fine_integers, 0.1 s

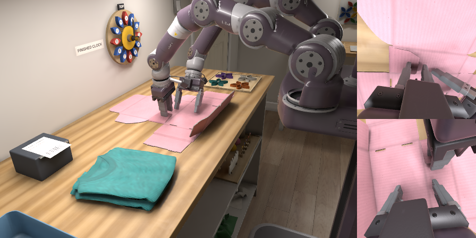R 512 -35 20, 1 47 -88, 100 -2 0, 80. L 569 30 26, 2 -21 -98, -3 -98 21, 30. Base. Camera 46 940 492, 41 -80 -43, -89 -45 -3
51229,-3502,1978,-19717,-19275,-4962,7981,56923,2964,2574,29308,-451,404,2979,0,0,0

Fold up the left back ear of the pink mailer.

51118,-3237,886,-19711,-19309,-5008,7993,56987,2760,3554,29237,-408,713,4458,-9,-2,-3
